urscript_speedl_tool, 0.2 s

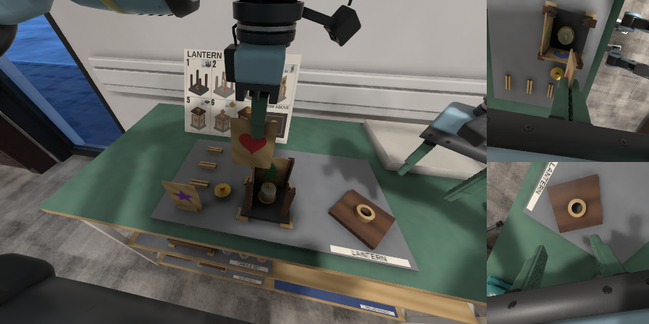R 331 233 177, 0 100 0, -60 0 80, 60. L 24 158 225, 0 100 0, -19 0 -98, 2. Base. Head 10 46. Camera 410, 0 73 69, 100 0 0

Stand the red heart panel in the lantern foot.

speedl(in_tool([0.000, 0.000, 0.000, 0.00, 0.00, 0.00]), a=5) # right
rq_move(116) # right
speedl(in_tool([0.151, 0.105, 0.011, 0.00, 0.00, 0.00]), a=5) # left
rq_move(255) # left
set_base([0.000, 0.000, 0.00])
set_head([0.00, 0.00])
